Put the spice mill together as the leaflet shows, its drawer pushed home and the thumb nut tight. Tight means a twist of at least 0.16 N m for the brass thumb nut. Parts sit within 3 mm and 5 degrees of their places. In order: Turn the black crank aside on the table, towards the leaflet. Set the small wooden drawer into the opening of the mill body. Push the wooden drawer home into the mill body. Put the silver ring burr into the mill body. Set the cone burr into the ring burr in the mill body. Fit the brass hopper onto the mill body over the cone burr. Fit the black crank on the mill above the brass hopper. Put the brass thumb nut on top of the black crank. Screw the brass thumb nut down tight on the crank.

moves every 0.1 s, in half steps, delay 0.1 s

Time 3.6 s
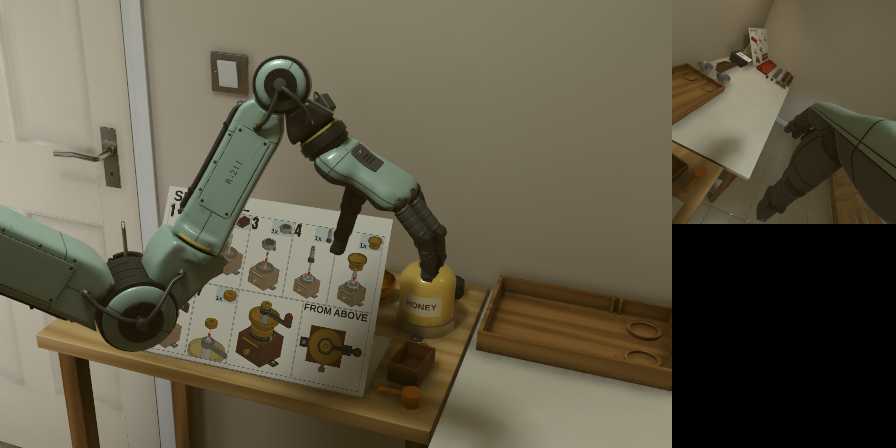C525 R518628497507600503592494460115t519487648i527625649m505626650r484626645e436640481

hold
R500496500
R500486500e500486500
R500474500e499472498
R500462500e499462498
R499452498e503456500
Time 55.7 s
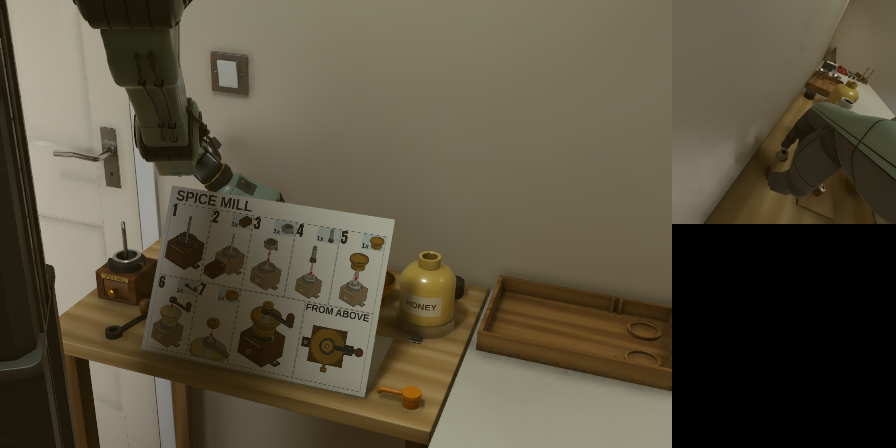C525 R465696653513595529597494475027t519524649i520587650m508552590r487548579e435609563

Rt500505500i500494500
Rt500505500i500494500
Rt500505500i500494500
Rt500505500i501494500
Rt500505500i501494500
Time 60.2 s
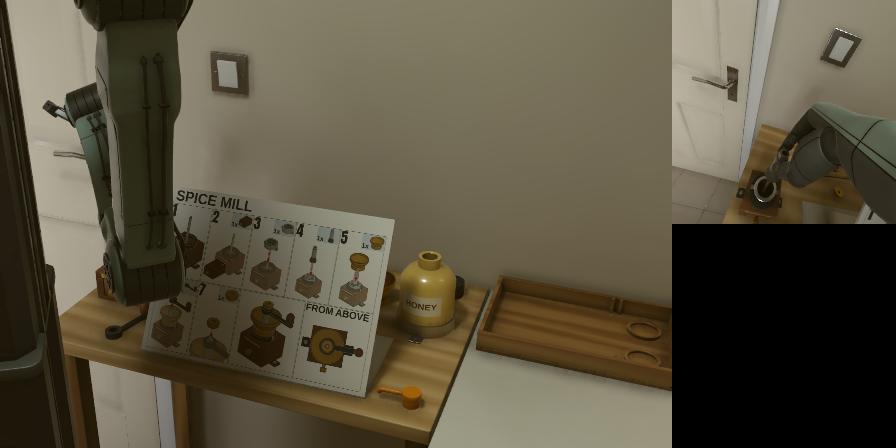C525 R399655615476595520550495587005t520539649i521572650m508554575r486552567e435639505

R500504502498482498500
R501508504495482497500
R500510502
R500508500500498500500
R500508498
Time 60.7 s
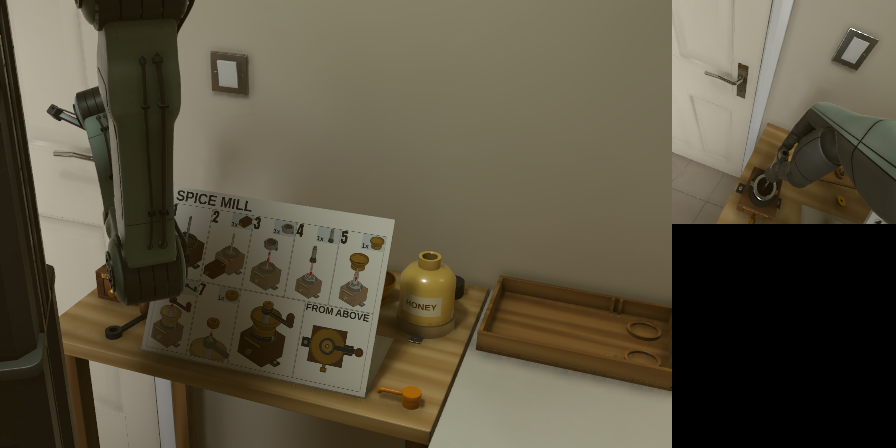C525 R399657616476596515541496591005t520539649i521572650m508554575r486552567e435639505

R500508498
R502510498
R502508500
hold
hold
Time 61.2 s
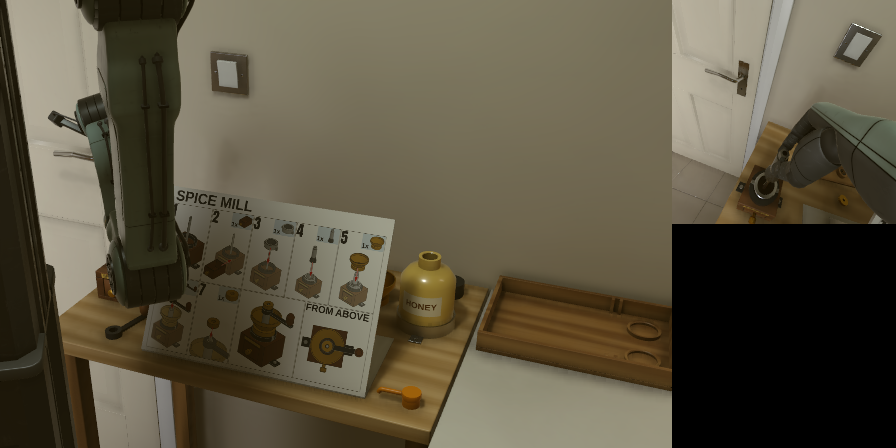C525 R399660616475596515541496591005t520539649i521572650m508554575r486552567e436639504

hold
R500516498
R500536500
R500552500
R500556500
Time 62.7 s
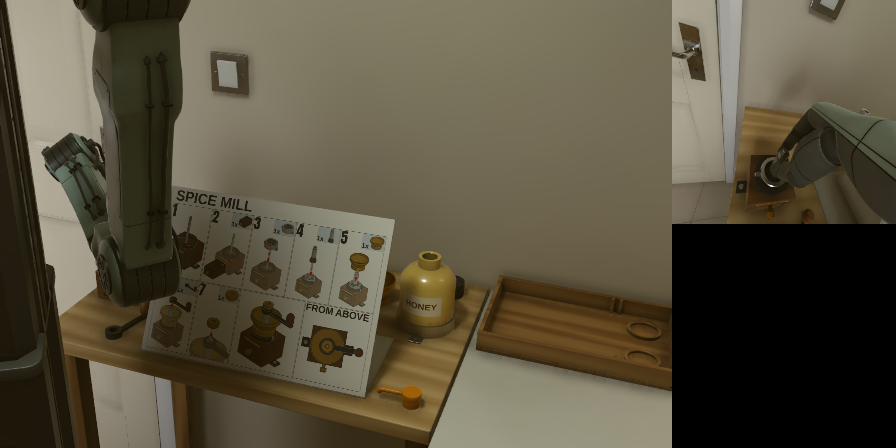C525 R399680615483596524575496566005t520539649i521572650m508554575r486552567e433639505

R498506500500522500500
hold
hold
R502500500t500515496i502486496
Rt500505499i501495499
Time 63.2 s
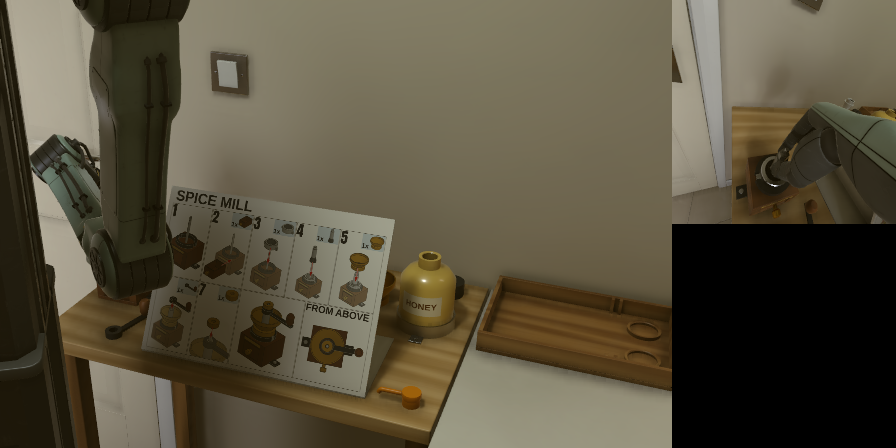C525 R399681616487595527583496555005t520539649i521572650m508554575r486552567e430638508

Rt500499500i500501500
R500496500
R498476500i500501500
R497454505t501500500
R499432510498504500500t500498500i499503500
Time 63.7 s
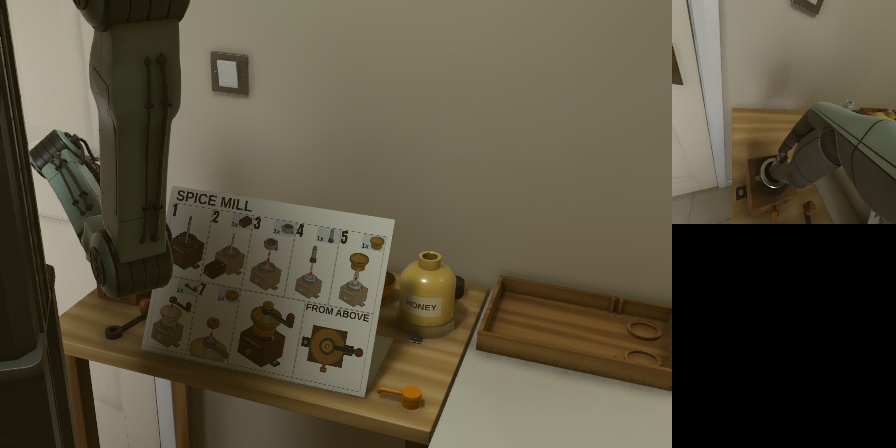C525 R398677616487595527583496556008t520537649i521574651m508554575r486552567e430638509

R508420515498508502500t500494499i499506499m500500502r500498504
R533424518498510502500t500492499i499509499m500499509r500498506
R560438514498512502500t500491500i499510500m500499506r500499506
R584452511500512502500i499507500m500497506r500499507
R598464507500512500500m500500506r500499506
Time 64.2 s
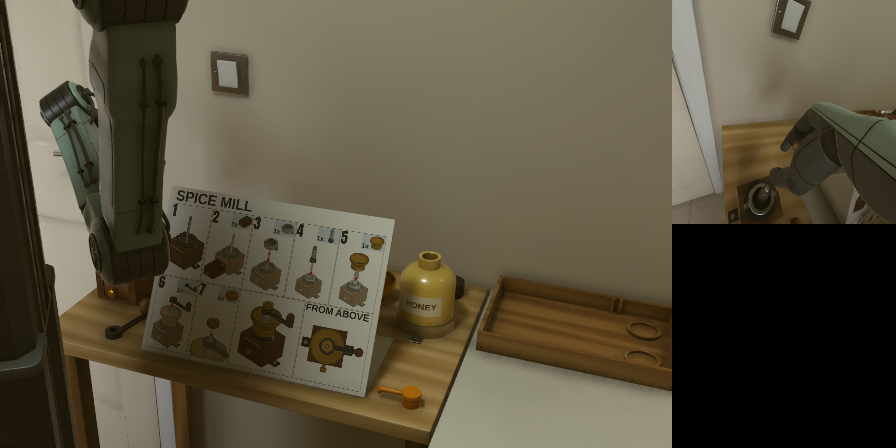C525 R407658620487595527587498549021t520528649i520584650m508553582r486550573e428636515

R594472505500514498500t500499500m500500506r500498505
R580478507501516496500r500499503
R566484509501516496500m499500503
R555488506500514498500
R545492506500512498500i500499500
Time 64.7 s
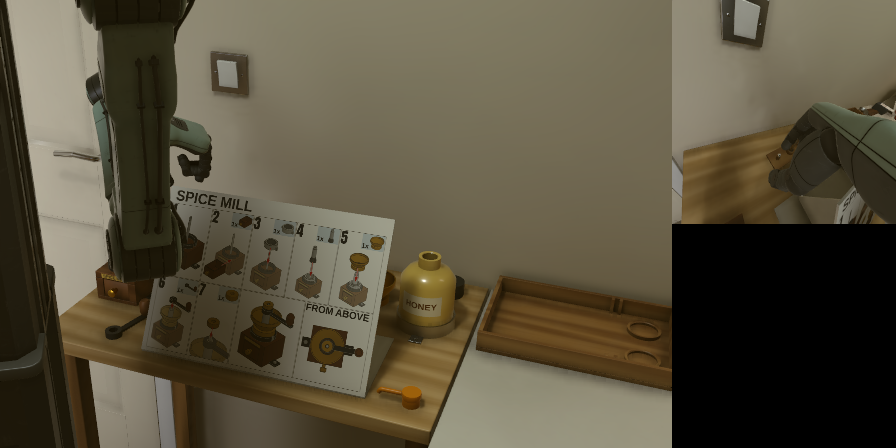C525 R430652622492596528593497537023t520527649i519586650m508552589r487548580e433636516

R535494503499512496500m500501500
R525496503500510498500
R514498502500506498500
R506498501
hold
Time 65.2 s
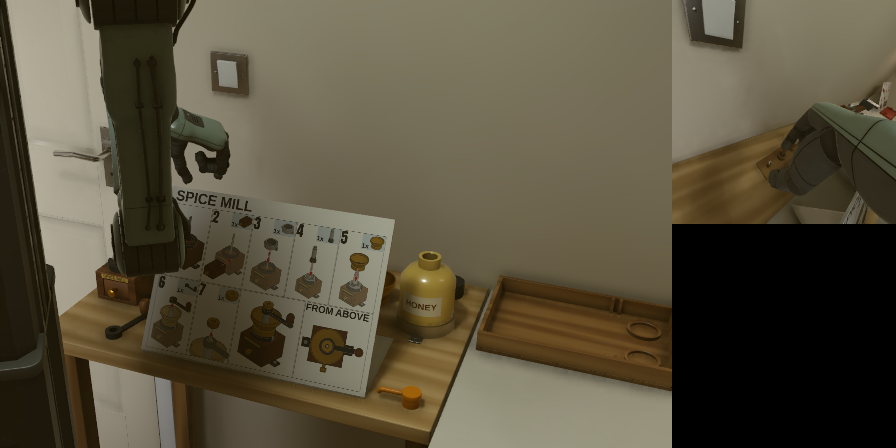C525 R438651623495596528596496529023t520527649i520586650m508552589r487548580e434636519

hold
R500500500
B501500500
B509500500
B521500500
B530500500
R512502502500500502500 B529500500
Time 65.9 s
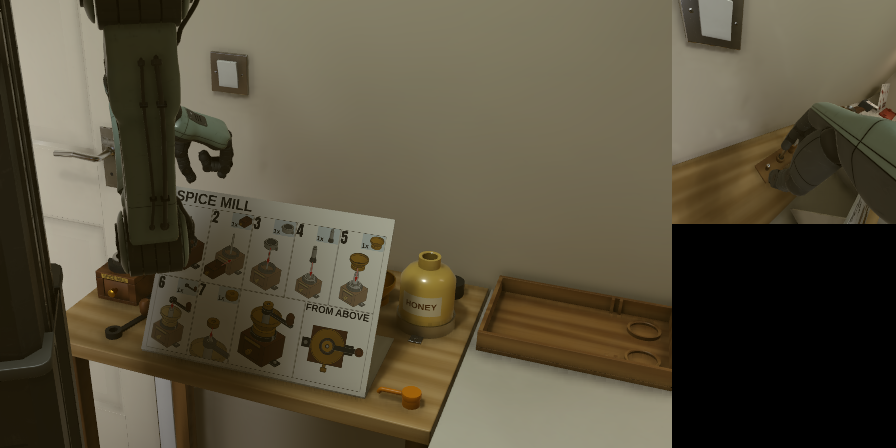C525 R441651623496596529596495529023t520527649i520586650m508552589r487548580e438636520

B519500500
hold
R483496496
hold
hold
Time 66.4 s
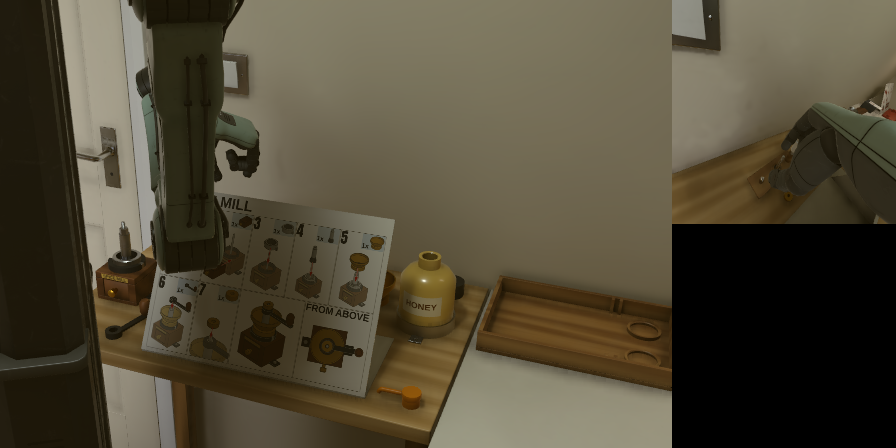C525 R450651626495596529596496529023t520527649i520586650m508553589r487548580e446636522

hold
hold
hold
hold
R504482501500504500500t500499500i500501500
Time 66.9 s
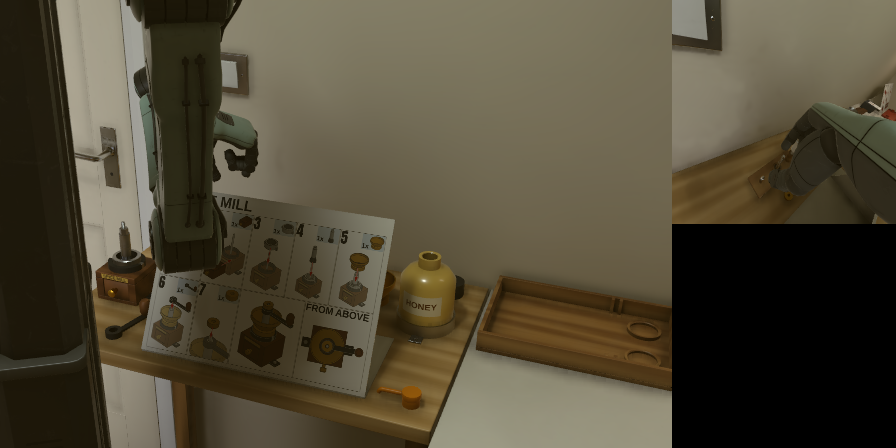C525 R451651626495596529596496529023t520527649i520586650m508553589r487548580e446636522

R523468507503508504500t500495500i500505500
R552476513505520505500t500492500i500508500
R577494516507532507500t500489500i500510500
R595514517507542507500t500489500i500511500
R607530514507550507500t500488500i500511500
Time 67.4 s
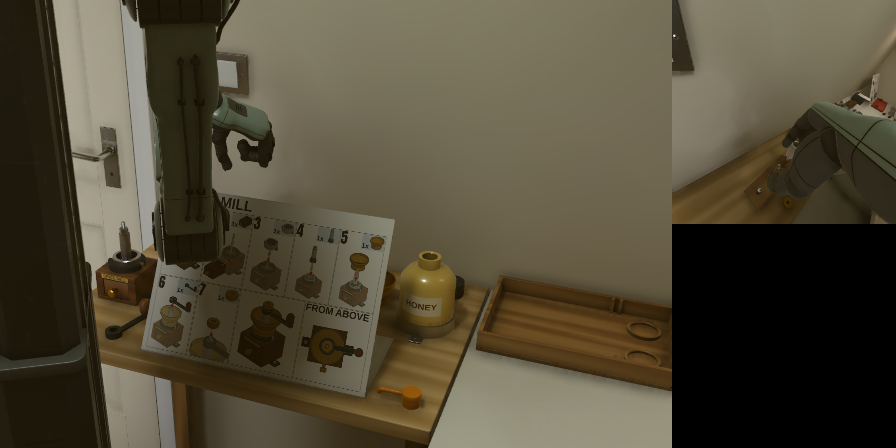C525 R460646628496594533599499515035t519519649i520594650m508553589r487548580e447634527

R612540509507554505500t500488500i500511500
R614546504506556503500t500488500i500511500
R613552501505556503500t500489500i500511500
R609552497501556504500t500489500i500511500
R606556489498556502500t500492500
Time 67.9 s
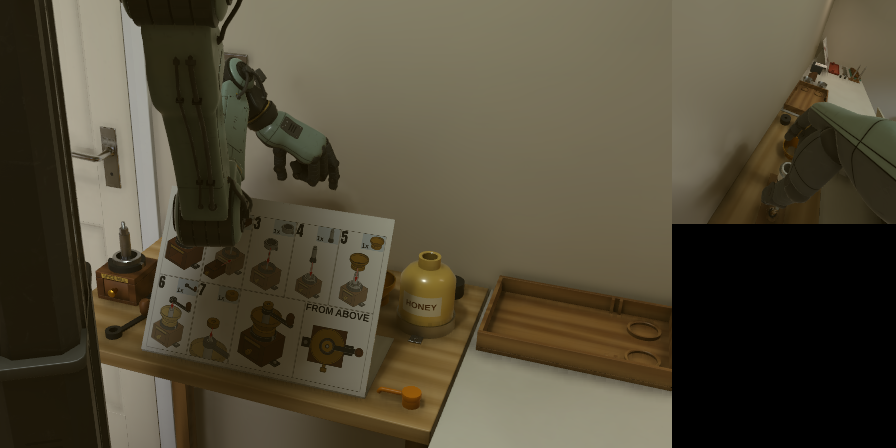C525 R491657631508593537594505465062t519501649i520612650m508553589r487548580e455631535

R600560482498556502500
R591566473496558503500
R576568465494558503500
R553566458494552501500
R530562453492548501500
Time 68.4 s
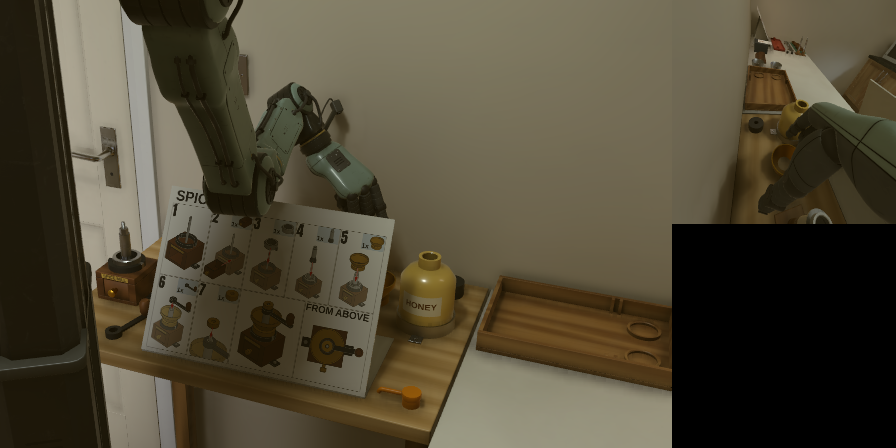C525 R518675625523594526562507422074t519493649i520619650m508553589r487548580e465623548

R510556456492540499500
R499546462492530499500
R492538471492522499500
R493532479494516501500
R494524489498508500500
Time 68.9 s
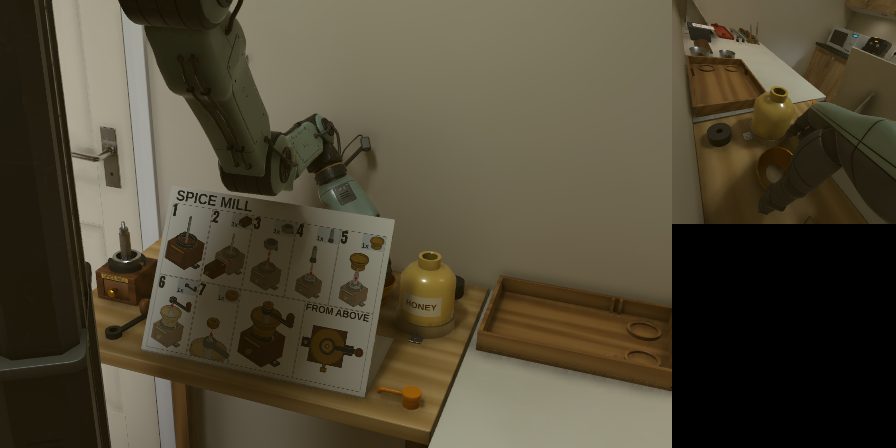C525 R521689614530595510532500405074t519493649i520619650m508553589r487548580e470618555

R497516494
R497508496
R498502498498502500500
hold
R500500502500500500500
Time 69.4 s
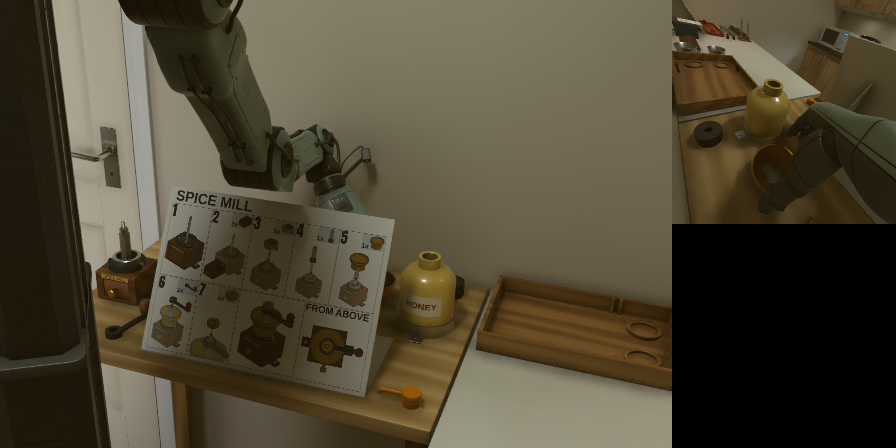C525 R520693612530595507527498404074t519493649i520619650m508553589r487548580e470616556

hold
hold
hold
R504512499t500502500i500498500
R506526501t500504500i500496500
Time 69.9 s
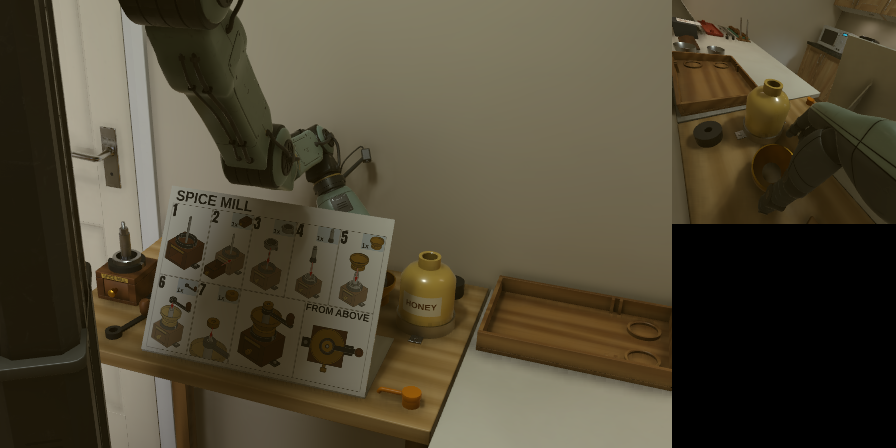C525 R520693612530595507527498404074t519493649i520619650m508553589r487548580e470616557

R504530501502500502500
R502528502t500503500i500497500
R502520500t500503500i500497500
R500508500t500503500i500497500
R500504498500498500500t500503500i500497500
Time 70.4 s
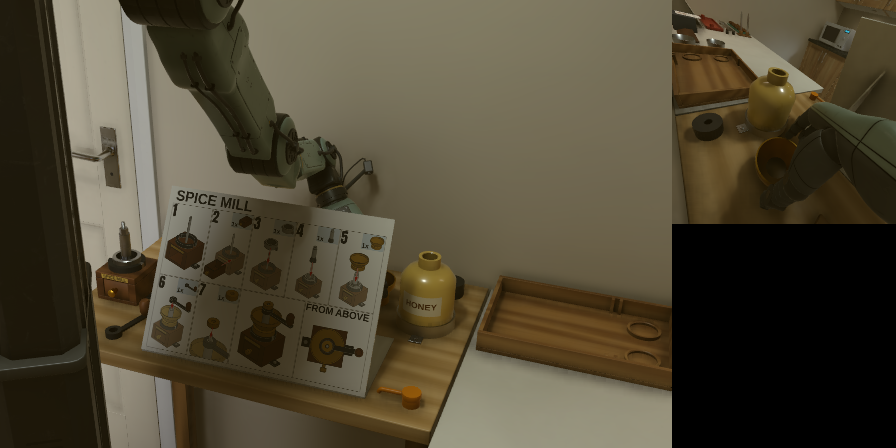C525 R521700612530595508527499404066t520498649i520613650m508553589r487548580e472612560

Rt500503500i500497500
Ri500497500
Rt500503500i500497500
R500500500i500497500
Rt500502500i500497500
Rt500499500i500501500
Rt500506500i500494500m500500499r500500499
Rt500513500i500487500m500500496r500500496
Rt500518500i501482500
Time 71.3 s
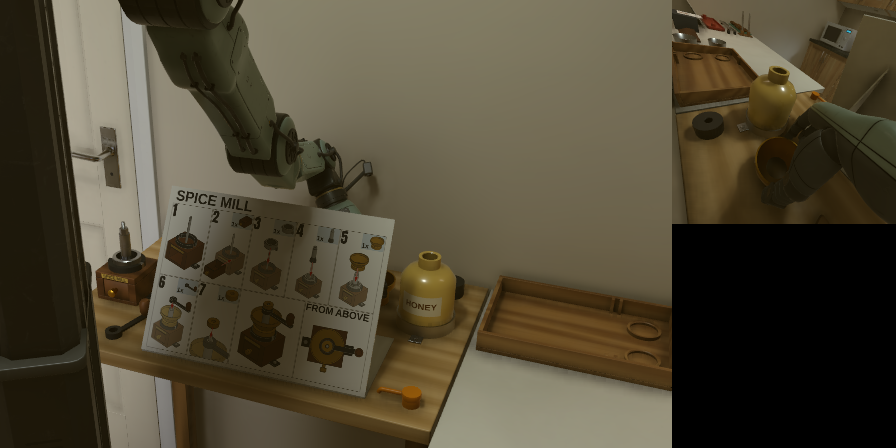C525 R521701612530595508528499404058t520503649i520608650m508553589r487548580e472613560

Rm500500496r500500496
Rt501519500i502481500m500500496r500500497
Rm500500496r500500497
Rm500500496r500501497
Rm500500496r500501497
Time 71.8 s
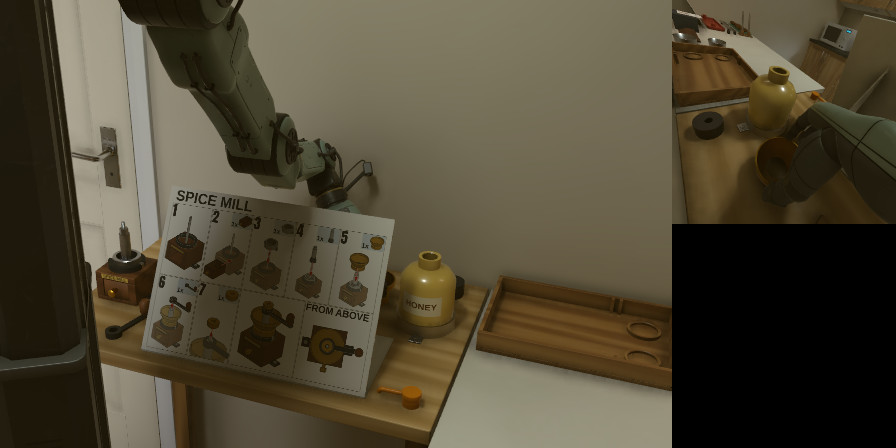C525 R521701612530595508528499404055t519505649i520606650m508553582r487549574e472613560

R500496500
R501474504500498500500m500500497r500501497
R501450508500496500500m500501497r500501497
R502432516502490498500
R504420526503482495500r500501498
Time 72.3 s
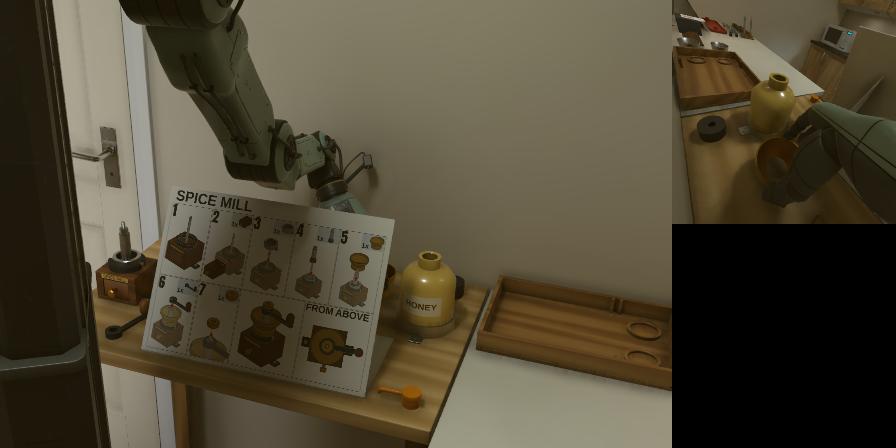C525 R522695613529595509530499405055t519505649i520606650m508553577r487550569e471615558

R500416532503474495500
R491420534504468497500
R481422535506462497500
R470428530508458497500
R455436522506456497500
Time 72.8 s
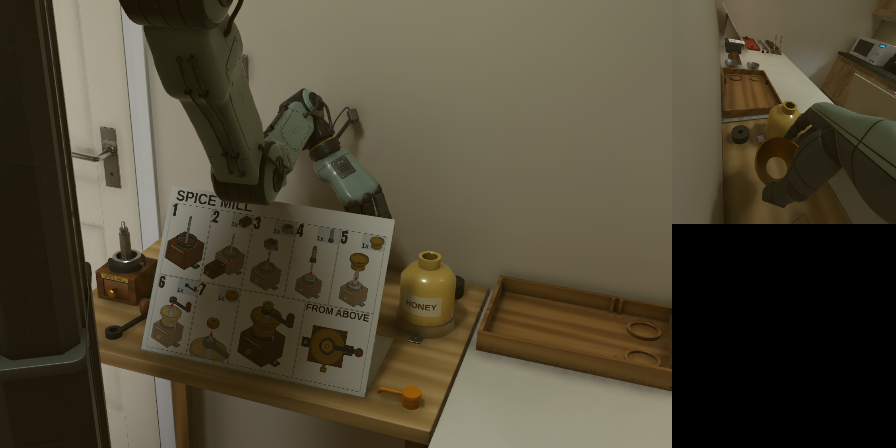C525 R520674622528594520553502415056t519505649i520606650m508554576r486551567e466622550

R446442518506454497500
R433446511506450499500
R418448505506446501500
R403452499504444501500
R392458495504444501500
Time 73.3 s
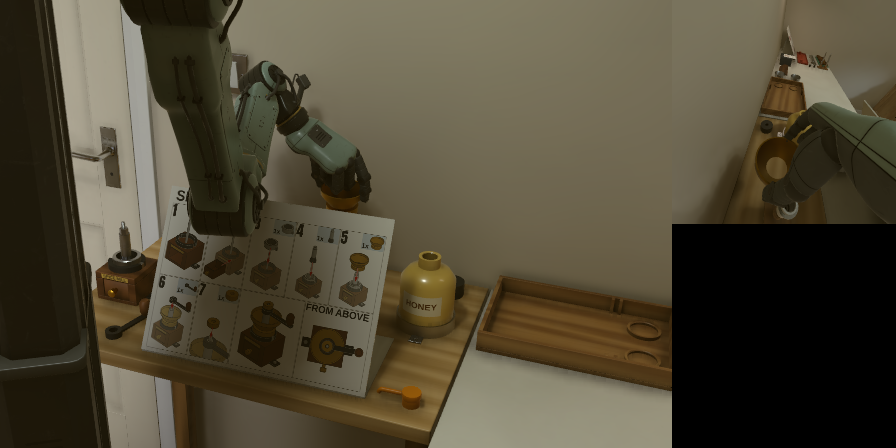C525 R503657627515592536585506448056t519505649i520606650m508554576r486551567e458630537

R385466490502446502500t502519500i500482500r500501500
R383472488500448502500
R379478488500450502500
R379482486500452500500
R377486485498454500500
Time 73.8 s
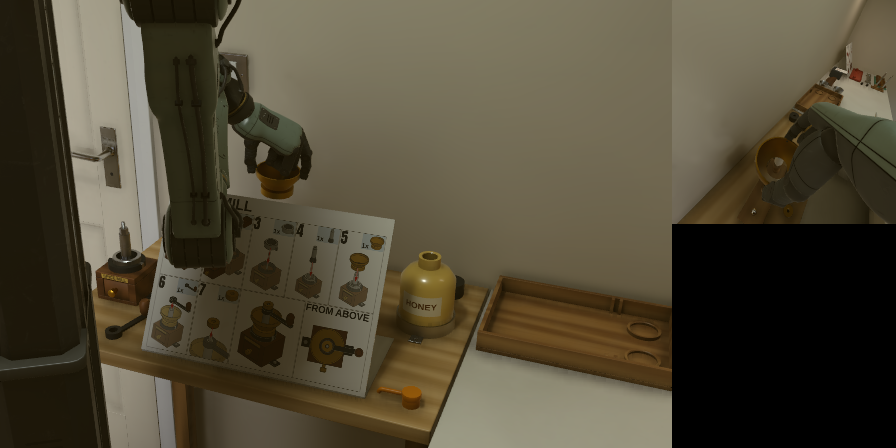C525 R471648624495592540600507496056t520505649i519606650m508554576r486552567e451635523

R377490485498456500500
R377498487498460498500
R375502489496462499500
R375506489496464499500
R375512489497466496500
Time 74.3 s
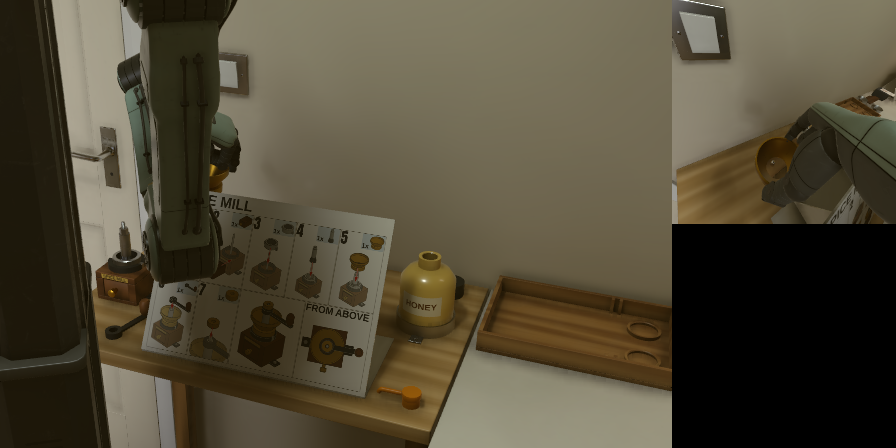C525 R437646619483593533594505535056t520505649i519606650m508554576r486552567e445637517

R375520489497470494500
R378528491497474492500
R396536494497480494500
R423544497497486496500
R453556498500492498500
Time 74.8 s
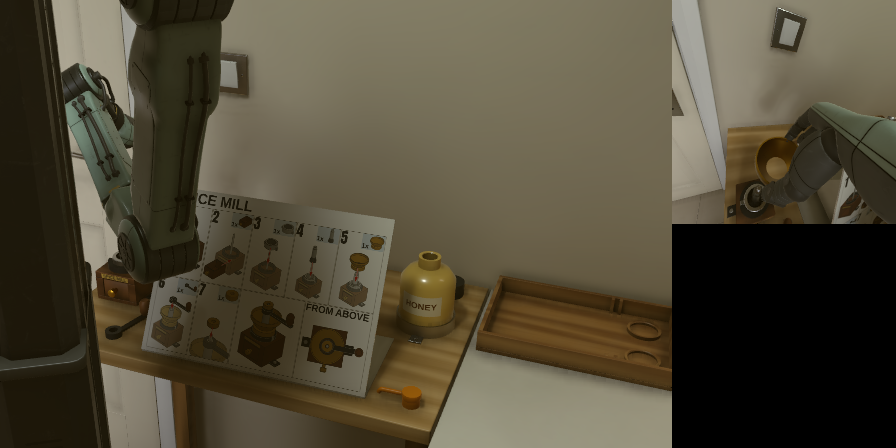C525 R404652616482595526582500557056t520505649i519606650m508554576r486552567e437636517

R482568498t500519499i502482499
R498570498
R502568500
R502558500
R500546500
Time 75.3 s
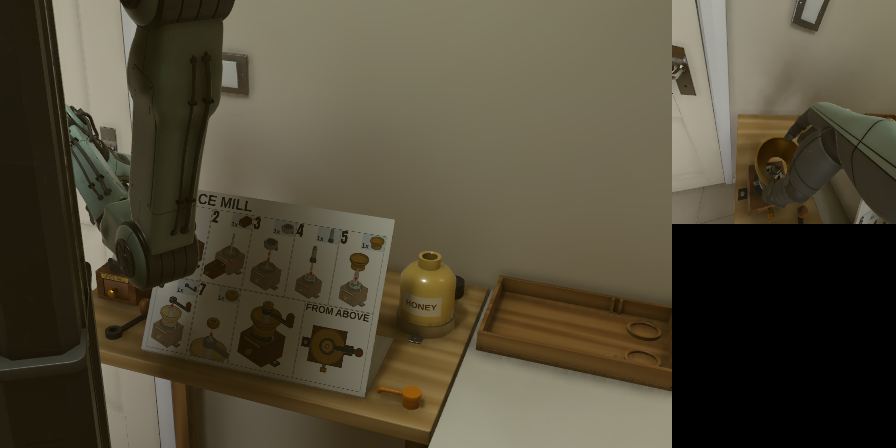C525 R398669615482595525580499560056t520505649i519606650m508554576r486552567e438637514

R500534500
R502524500
R502512500
hold
hold
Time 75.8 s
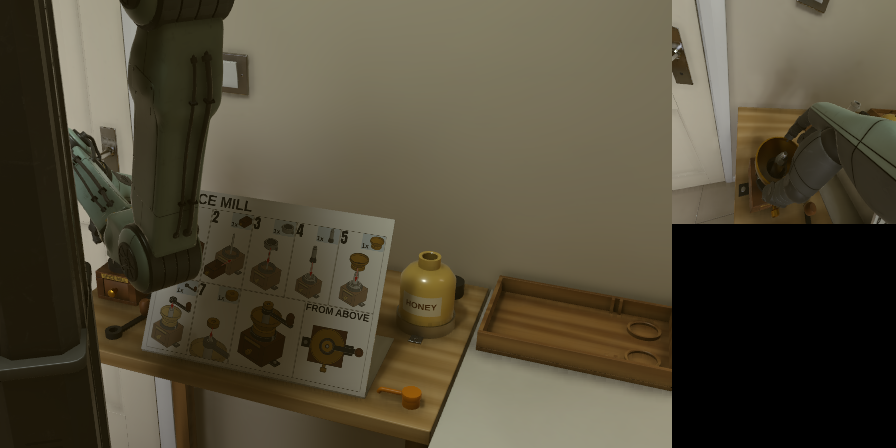C525 R398678616482595525580499560056t519505649i519606650m508554576r486552567e439637512

hold
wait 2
R502502500
R502506500498500498500
R502510500
R500510500
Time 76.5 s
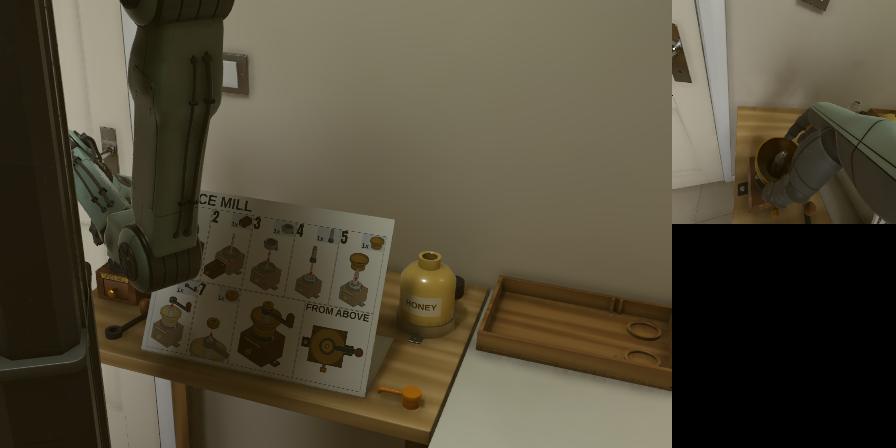C525 R399679616482595524580499560056t519505649i519606650m508554576r486552567e439637512

R502510500
R500510500
R500510500
R500508500
R500506500
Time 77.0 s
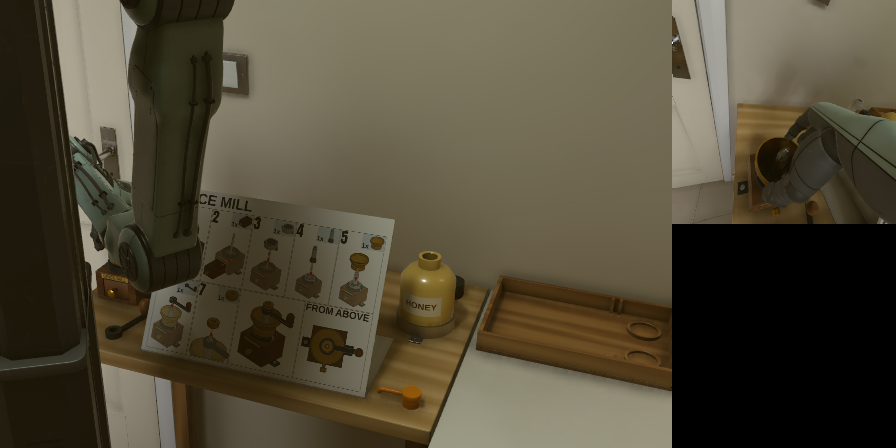C525 R399682616483595524580499560056t519505649i519606650m508554576r486552567e439637512

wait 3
Rt500515501i501487501
Rt500504502i501496502m500499504r500499502
Rt500491501i500510501m500500507r500498505
R500502500t500485499i500515499m500500507r500497508
Rt501489499m500500507r500499506
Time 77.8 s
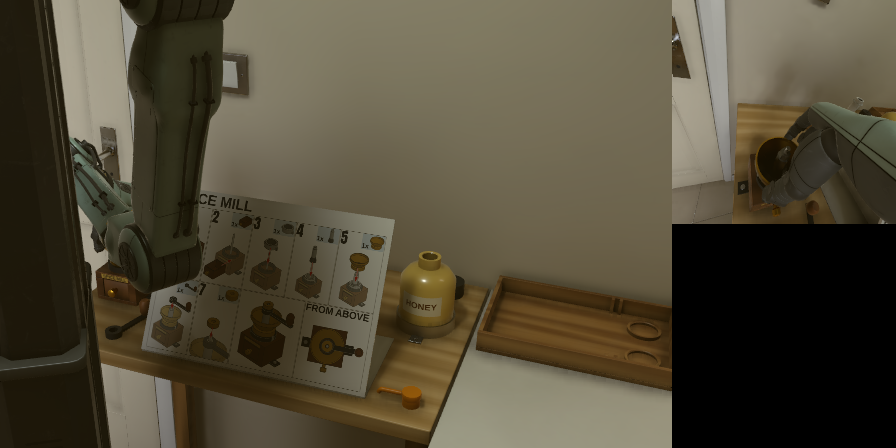C525 R399682616482595524580499560058t519503650i520608651m508553580r487551569e439637512

Rt500490498i500510498m500500506r500499507
Rm500499506r500499505
Rt500496499r500499504
R502496498t500502501i500498501
R501478492500492500500t500506501i500495501
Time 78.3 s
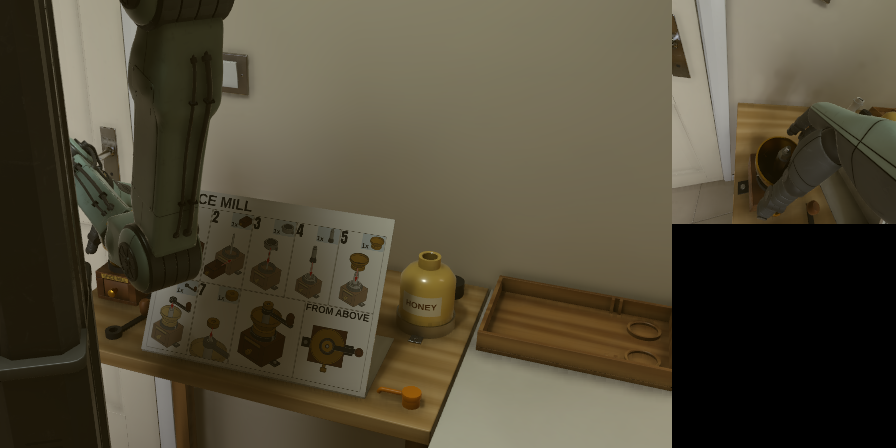C525 R399683616483595524580499560081t519488648i519624649m508552589r487548579e439637512

R502458484500480498500t500510501i500492501
R502448467499462496500t500510500i500490500
R503450449497446494500t500511500i500490500
R501460431497438492500t500510500i500490500
R499476419497434490500t500510499i500490499
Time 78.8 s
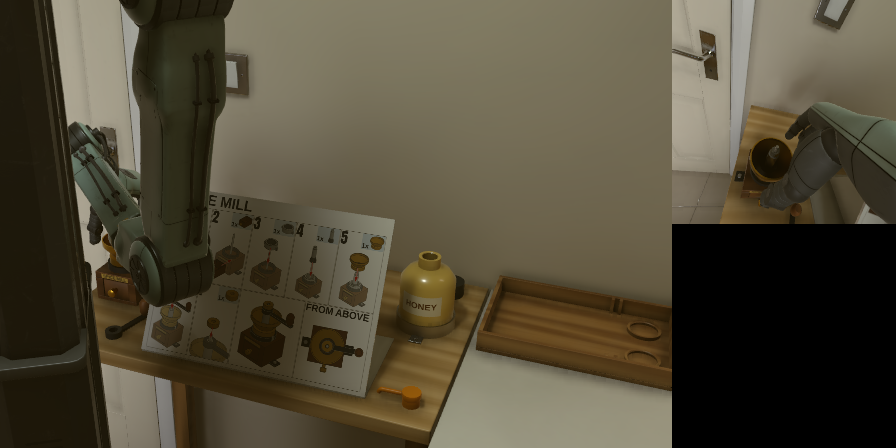C525 R399673608480596518561498579062t520501649i520611650m508552590r487548580e445639504

R498506411494434487500t500510495i500489493
R496534410494436485500t501511488i501489488
R495562420494436483500t502511483i502490483
R497580434496438482500t501505489i501497492
R500584454498444486500t501504491i501497493
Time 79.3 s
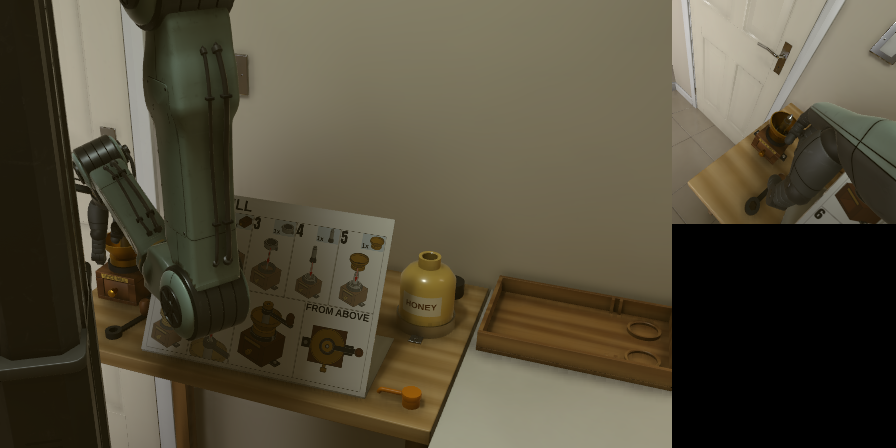C525 R399677585487599502503498600035t521519638i521593638m508552590r487548580e459640486

R500578470501450490500
R499568480503458492500
R498560488505466493500t501501499
R499550494504476497500
R499540496504484499500t500501500
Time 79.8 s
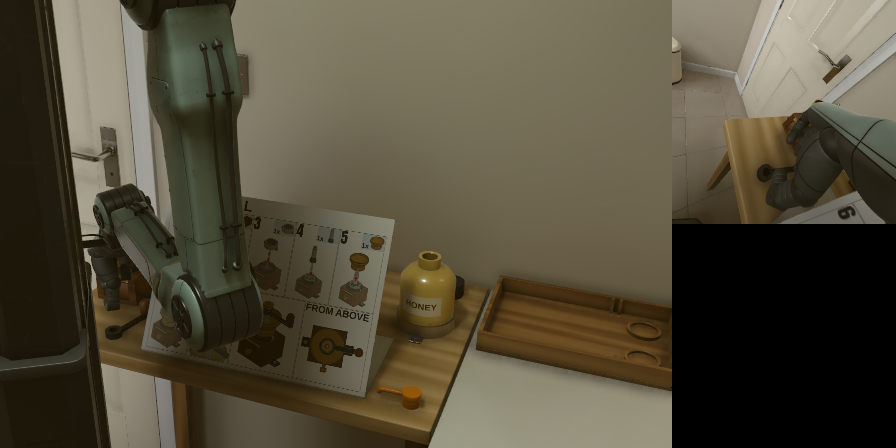C525 R399696577498600501460498591029t522523629i522590631m508552590r487548580e463639478

R500528498502490500500t499500500
R500520498
R500510500
hold
hold
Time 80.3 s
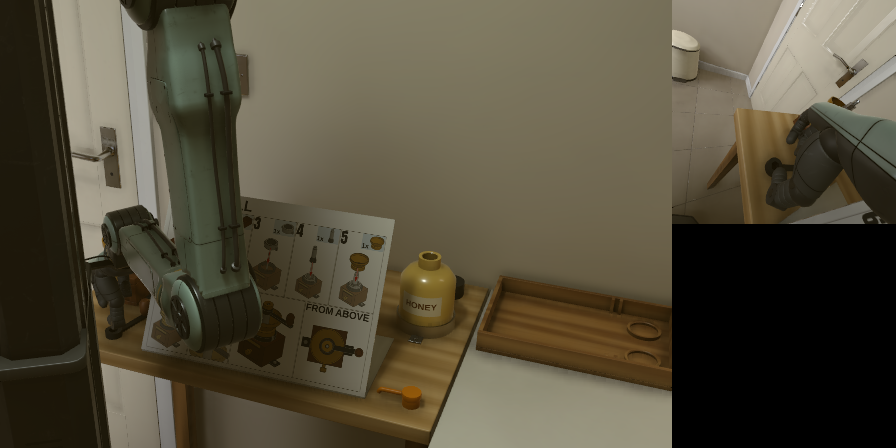C525 R399704576499600502452498588029t522523629i522590631m508552590r487548580e463639478

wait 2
R506518501502504498500t500502500i500497500
R510538503502506498500t500504500i500496500
R510544501500506500500
R506536501t501505500i501495500
R502526500500502500500i501495500
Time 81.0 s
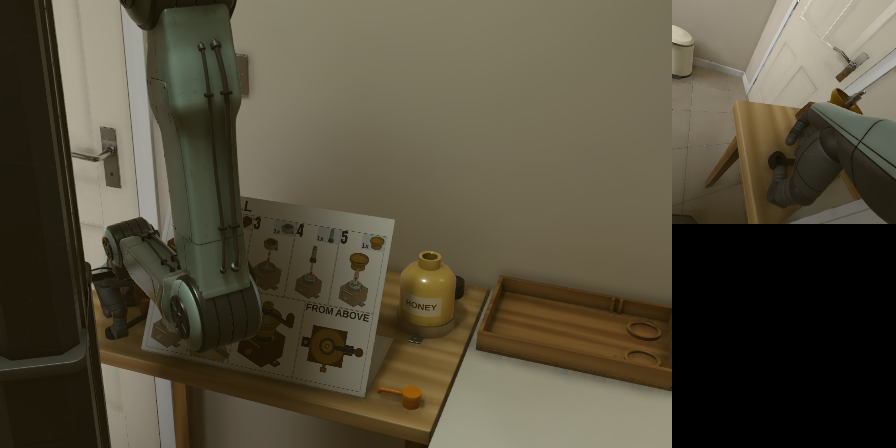C525 R400710576499600503455497589024t522526629i522586631m508552590r487548580e463639478

R500516500t500503500i501495500
Rt500502500i501495500
R500502500t499502500i500495500
Rt500503500i500495500
Rt500503500i500495500
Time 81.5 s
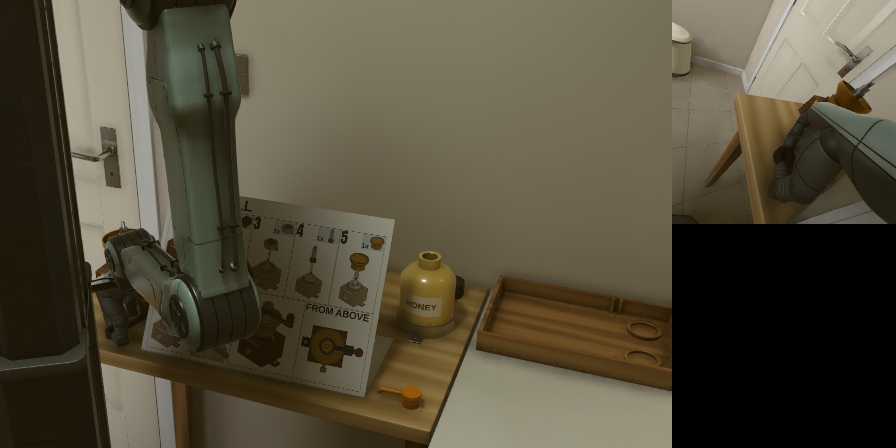C525 R401714577499600503456497590015t522531629i524579631m508552590r487548580e463639479

Rt500504500i501495500
Rt500505498i501494497m500500498r500500499
Rt501511495i502489494m500499496r500500496
Rt502517492i503484491
R500496500t502516493m500500496r500500496
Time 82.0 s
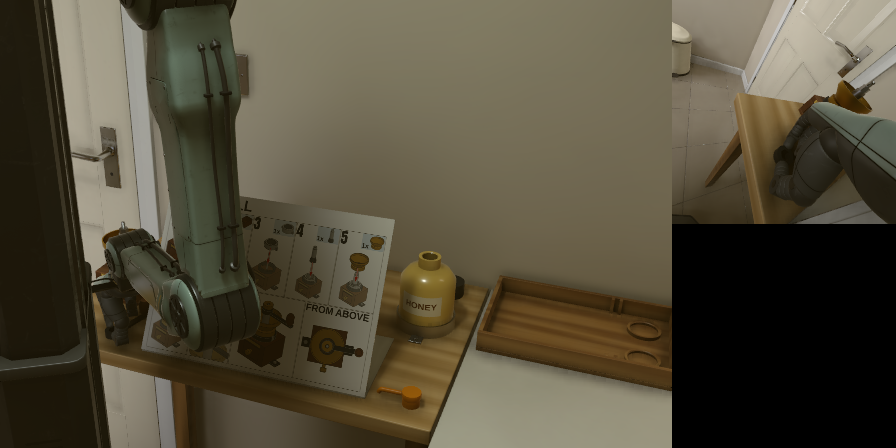C525 R401714577499600503456497590011t522534629i524575631m508552587r487549577e463639479

R498476502500506500500t502518492i504482491m500500496r500500497
R497452505500514500500m500500496r500500497
R492428515498528500500m500500496r500501497
R489412526498542500500m500500496r500501497
R491402540498552500500
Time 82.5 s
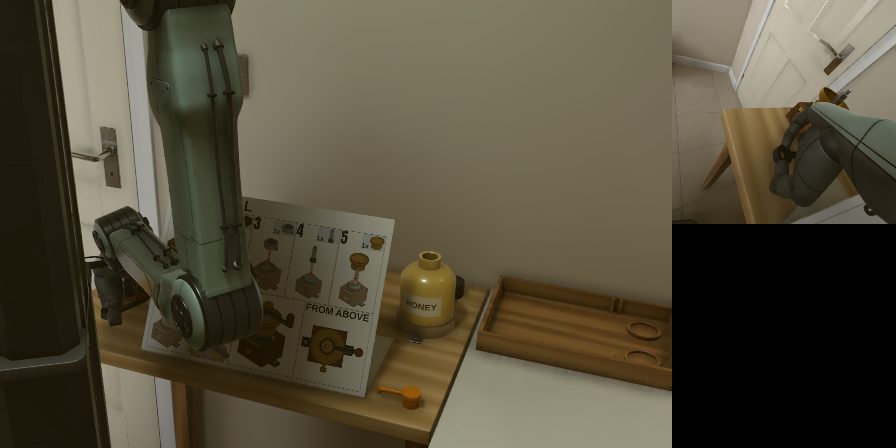C525 R400702579499600502470498595010t523535629i528575631m508552581r487549572e463639479

R493398551498560502500m500500497r500501497
R496398561498564502500
R497400569498564500500m500501498r500501497
R500406577498562500500
R501418583500560498500
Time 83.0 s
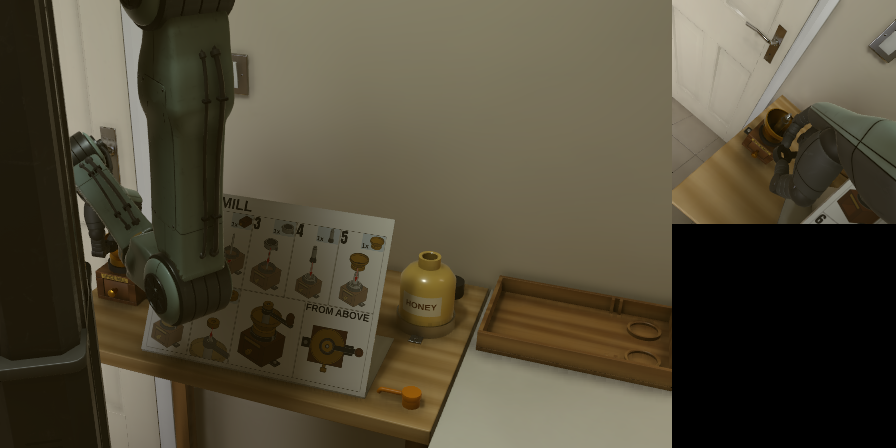C525 R398675594497600501527499596010t523535629i528575631m508552577r487551568e451640496

R501446579501554496500m500501499r500501499
R499474569501548496500
R501498552499542496500
R502512540499534496500t503516493i500481490
R502522528499526496500
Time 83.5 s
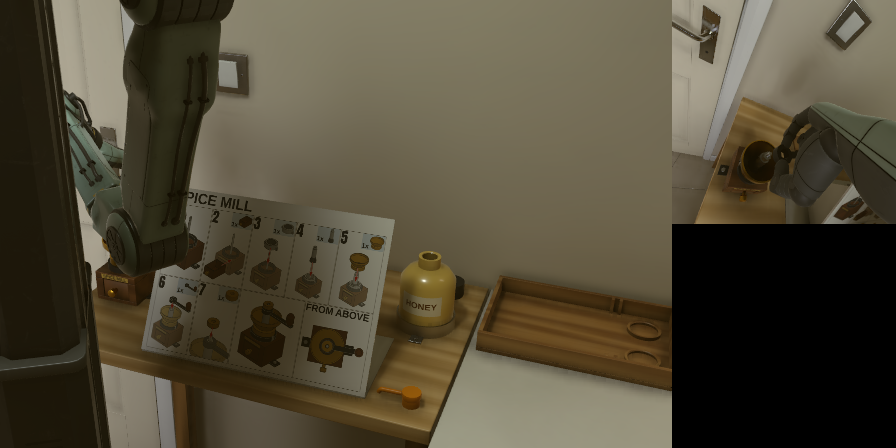C525 R399666612500600502567498574010t523535629i528575631m508554576r487552567e433634519

R502526518499520496500
R503522510500512498500
R503516504
R500510500
hold
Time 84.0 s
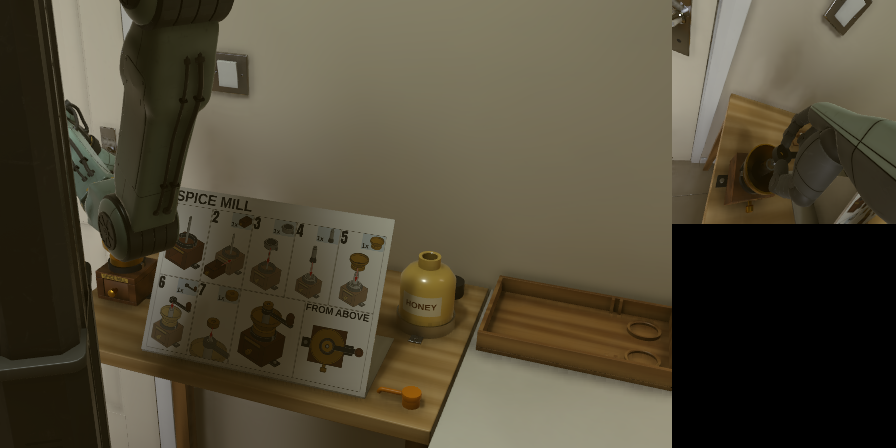C525 R399672616502600501576498565010t523535629i528575631m508554576r487552567e429632525

hold
hold
hold
R502500500497504496500t503517492i499481489
R502502498493512491500
R499504496488516486500
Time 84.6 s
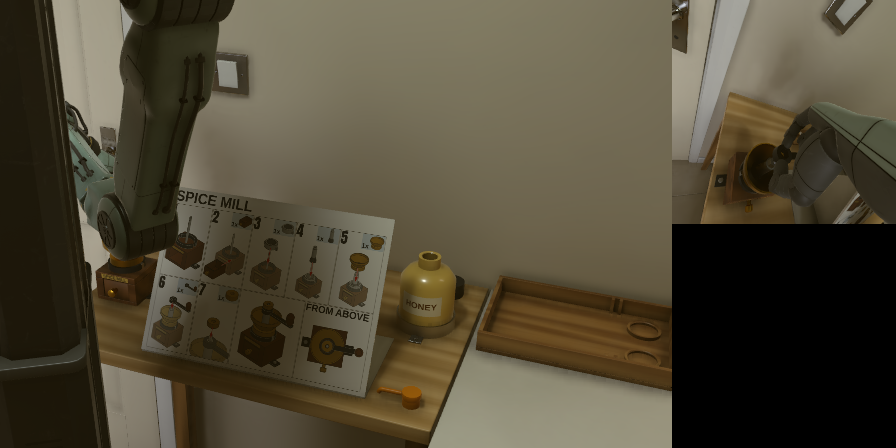C525 R400673615504600500578497563011t524534629i524575631m508554576r487552567e429631525

R499508496490512487500i504483491
R500510498
R502510498
R502508498i501482490
R500510500
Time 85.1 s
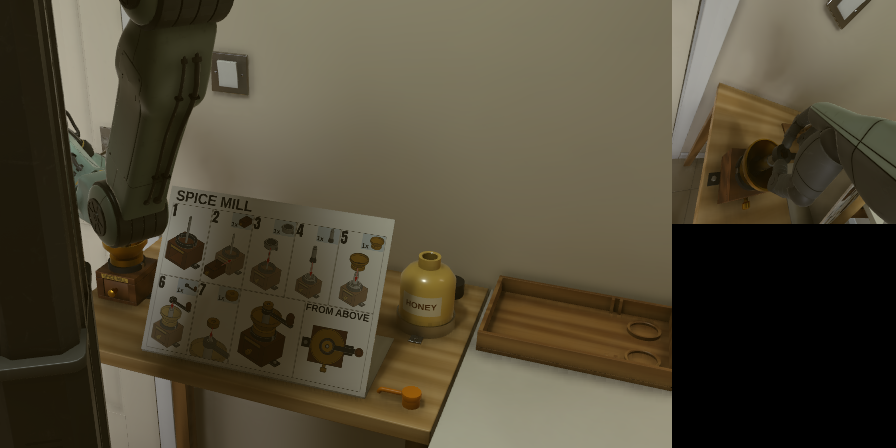C525 R400675615511599494581495558011t525534629i527575631m508554576r487552567e424628530

R498510502
R498510502
R500508500
R502506498
R502506498
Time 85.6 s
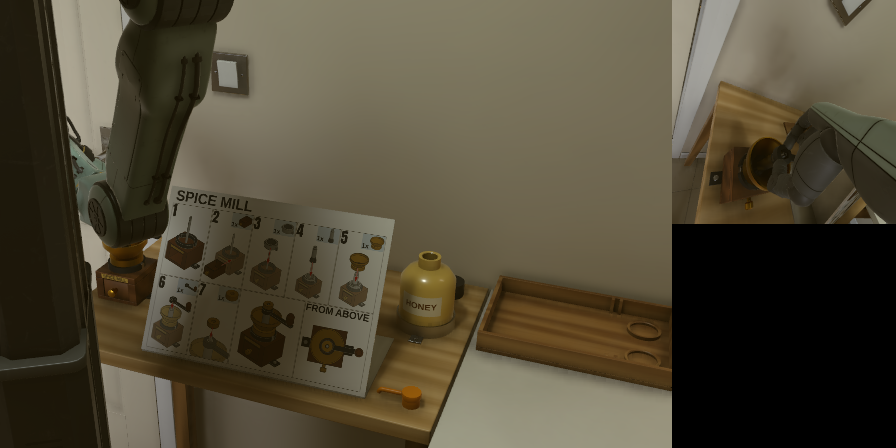C525 R400678615511599494581495558011t526534629i524575631m508554576r487552567e425628530

R500508500500498500500
R500498500
hold
hold
hold
